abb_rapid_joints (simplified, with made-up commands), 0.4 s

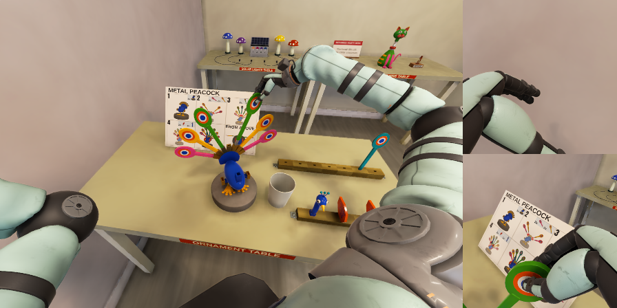R joints 41 88 -26 97 112 -60 62, 516 -374 382, 17 56 -81, 97 -24 3, 2, tips 13 31 104, 17 45 105, 3 46 105. L joints 80 -10 49 131 -32 -98 88, 408 446 570, 94 29 -20, 32 -93 17, 81, tips 13 10 103, 18 -89 104, 3 -89 105. Torso joints 442. Base. Head -28 43. Camera 67 -41 649, 65 -35 -68, -47 -88 0
T_ROB_R: MoveAbsJ [41.0,87.7,-26.2,96.9,112.3,-59.9,61.6], v10, fine, tool0;
T_ROB_R: g_MoveTo 1.7;
T_ROB_R: Set_thumb [12.5,30.9,104.0];
T_ROB_R: Set_index [17.3,44.5,105.4];
T_ROB_R: Set_middle [3.1,45.9,105.3];
T_ROB_L: MoveAbsJ [79.8,-9.8,48.6,130.7,-31.9,-97.7,88.4], v10, fine, tool0;
T_ROB_L: g_MoveTo 80.6;
T_ROB_L: Set_thumb [12.7,10.3,103.3];
T_ROB_L: Set_index [17.8,-89.0,104.3];
T_ROB_L: Set_middle [3.4,-89.5,105.3];
Set_torso [442.4];
Set_base [0.0,0.0,0.0];
Set_head [-28.1,42.7];

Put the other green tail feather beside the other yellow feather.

T_ROB_R: MoveAbsJ [40.7,87.6,-26.3,97.2,111.7,-59.5,61.7], v10, fine, tool0;
T_ROB_R: g_MoveTo 0.0;
T_ROB_R: Set_thumb [13.7,42.7,100.0];
T_ROB_R: Set_index [16.7,35.6,101.7];
T_ROB_R: Set_middle [3.3,42.7,104.0];
Set_base [0.0,-0.1,0.0];
